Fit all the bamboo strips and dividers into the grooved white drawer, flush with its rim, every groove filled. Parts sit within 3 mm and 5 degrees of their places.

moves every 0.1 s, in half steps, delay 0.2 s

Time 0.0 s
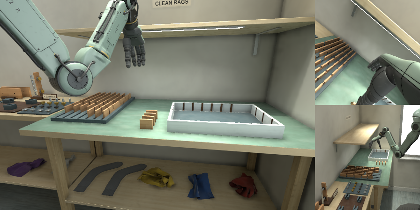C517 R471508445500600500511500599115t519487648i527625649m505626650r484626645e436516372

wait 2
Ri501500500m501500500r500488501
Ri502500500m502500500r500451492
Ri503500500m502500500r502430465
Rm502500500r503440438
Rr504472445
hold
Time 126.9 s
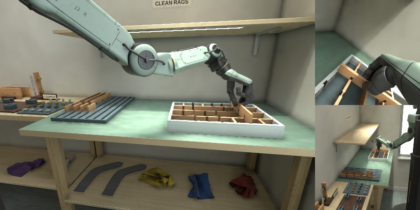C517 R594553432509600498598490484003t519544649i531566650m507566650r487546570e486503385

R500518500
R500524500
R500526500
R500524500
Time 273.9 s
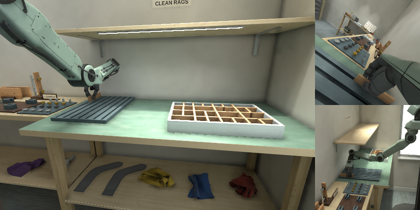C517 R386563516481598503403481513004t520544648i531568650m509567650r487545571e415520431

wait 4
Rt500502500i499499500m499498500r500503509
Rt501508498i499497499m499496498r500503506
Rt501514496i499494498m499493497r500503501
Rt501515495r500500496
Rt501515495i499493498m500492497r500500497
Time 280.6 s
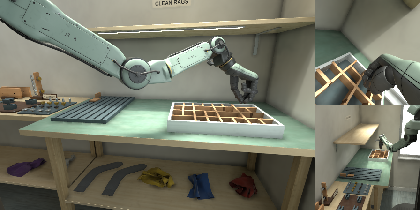C517 R595547420510599493599490499000t520552646i530564649m508563648r487546571e481514386

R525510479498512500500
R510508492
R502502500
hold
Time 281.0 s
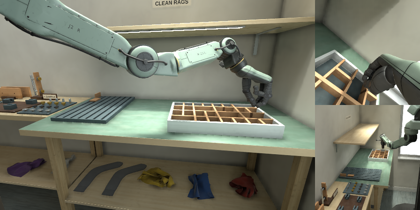C517 R602549413509599491598490485000t520552646i530564649m508563648r487546571e487504386

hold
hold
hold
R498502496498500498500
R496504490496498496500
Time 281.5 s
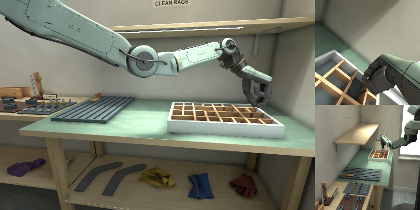C517 R602549413509599491598490486000t520552646i530564649m508563648r487546571e487504386

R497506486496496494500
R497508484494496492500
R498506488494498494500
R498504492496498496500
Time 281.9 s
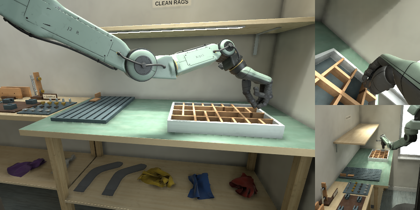C517 R602550411512599489598487487000t520552646i530564649m508563648r487546571e486508385

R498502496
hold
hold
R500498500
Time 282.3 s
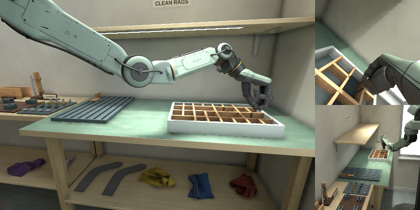C517 R602551409516598487598483489000t520552646i530564649m508563648r487546571e483512384

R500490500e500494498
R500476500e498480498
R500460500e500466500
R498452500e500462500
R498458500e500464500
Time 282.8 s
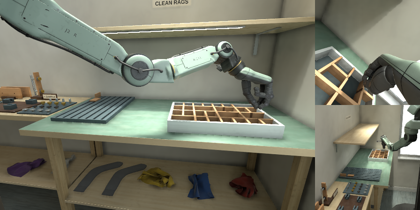C517 R602548409516598487598483489000t520552646i530564649m508563648r487546571e484510384

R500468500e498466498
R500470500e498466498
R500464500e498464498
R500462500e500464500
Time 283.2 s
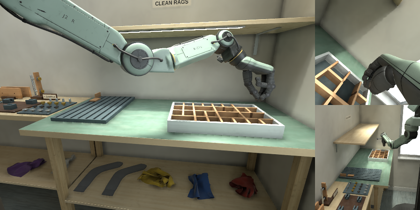C517 R602539409516598487598483489000t520552646i530564649m508563648r487546571e484502384

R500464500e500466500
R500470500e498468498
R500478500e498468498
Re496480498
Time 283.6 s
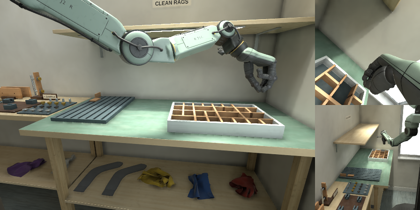C517 R602531409516598487598483489000t520552646i530564649m508563648r487546571e484494384

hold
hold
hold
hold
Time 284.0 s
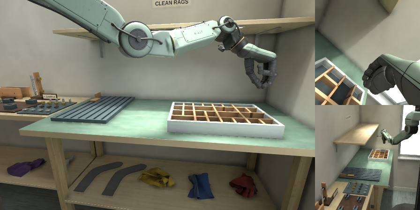C517 R602529409516598487598483489000t520552646i530564649m508563648r487546571e483489384

Rt501506498i500499500
Rt500494502i500511503m499495496
Rt499473506i499528505m499486475r500500502
Rt498456505i494547502m499486457r500501505
Rt497451501i491546497m500496454r500502507
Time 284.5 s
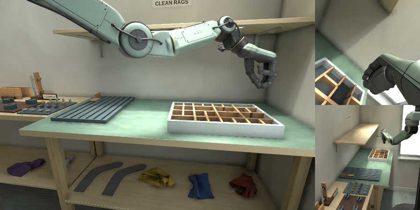C517 R602529409516598487598483489000t520550647i530570651m507560645r487546571e483489384

Rt501461496m501504468r500503507
Rt501476496i494515496r500502504
Rt501488497m501501495
hold
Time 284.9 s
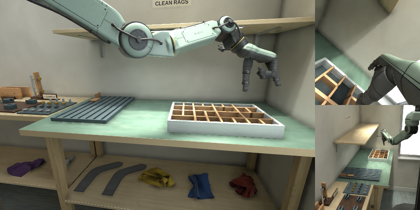C517 R602529409516598487598483489072t519495650i522621650m507552592r487548579e483489384

hold
R484504511t500506501i500498501
R465510525502500500500t501510501i500494501
R446514540t501512501i500491501
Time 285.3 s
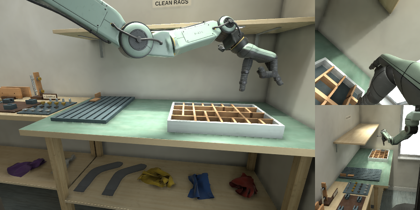C517 R601529409516598487598483489081t519488648i519625648m508552590r487548580e483489384

R430518551502500502500t500511500i500491501
R414524563504500502500t500511500i500491500
R405528568504500502500t500510499i500490500
R401528570504500504500t500510495i500489500
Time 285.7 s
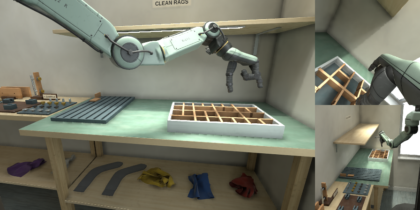C517 R588532419515598489598483489061t520503649i520614650m508552590r487548580e476498386

R399524570504500504500t501511488i500489495
R399522568504500502500t501510484i500489489
R397522568504500502500t501505489i501492487
R397522566504500504500t501502494
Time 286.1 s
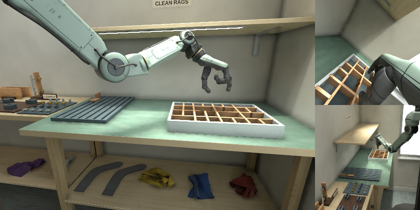C517 R566538435514599492598485489039t520517641i520599647m508552590r487548580e462509391

R395520566504500504500t500501498
R395518564504500504500i501498496
R393516564504500504500
R392514562504500504500
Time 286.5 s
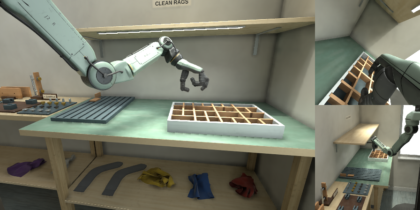C517 R543543450513599495598487488032t521521632i521593636m508552590r487548580e448516394

R392514562504500504500
R392514560504500504500
R392510558504500504500
R390510556504500504500
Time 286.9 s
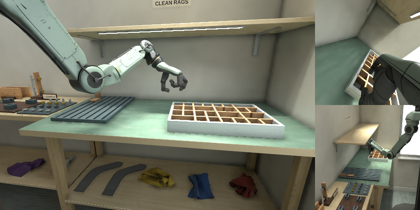C517 R519546464511599498599489488031t521522631i522591633m508552590r487548580e437519397

R390510556504500504500
R388508554504500504500
R388506554504500504500
R388506552504500504500
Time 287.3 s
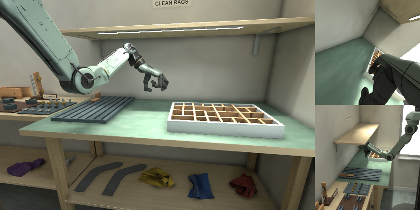C517 R495548476509600501599491487031t521522631i522591633m508552590r487548580e427521400

R388506550504500504500
R386504548504500502500
R386504546504498502500
R384504546504498504500
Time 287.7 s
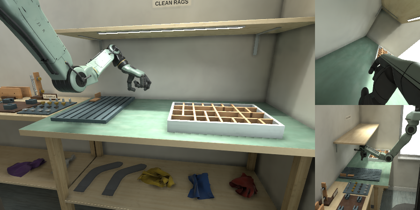C517 R469549488508600504599493486031t521522631i522591633m508552590r487548580e417520404

R384502544504500504500
R384500544506500504500
R384502540
R384500540504500504500
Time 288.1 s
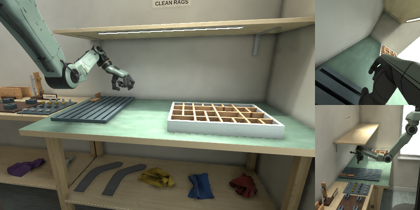C517 R443550498507600508599494487031t521522631i522591633m508552590r487548580e407518410

R384500538504500504500
R383500536504500504500
R383502534506498504500
R389504532
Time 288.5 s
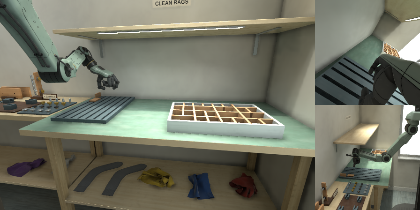C517 R417550507505599510599497486031t521522631i522591633m508552590r487548580e396513416

R399510530504500502500
R433532519
R472554507
R494554502
